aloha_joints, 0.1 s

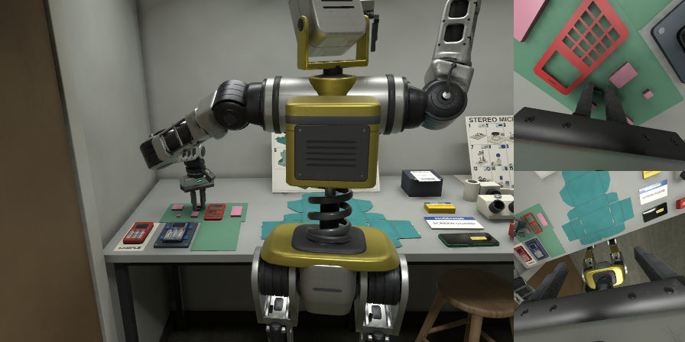R joints 152 16 -111 83 -32 100 -119, 338 -47 554, 0 0 -100, 0 -100 0, 110. L joints 30 56 -40 72 64 -77 -135, 431 458 16, 0 0 -100, -65 76 0, 20. Torso joints 471. Base. Camera -869 4 589, 94 17 -31, 17 -98 -3
[0.524, 0.982, -0.695, 1.252, 1.113, -1.344, -2.361, 0.18, 2.659, 0.283, -1.930, 1.451, -0.557, 1.740, -2.082, 1.00, 0.471, 0.000, 0.000, 0.000]

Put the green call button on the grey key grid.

[0.524, 0.983, -0.695, 1.252, 1.113, -1.344, -2.362, 0.15, 2.659, 0.282, -1.930, 1.450, -0.557, 1.740, -2.082, 1.00, 0.471, 0.000, 0.000, 0.000]
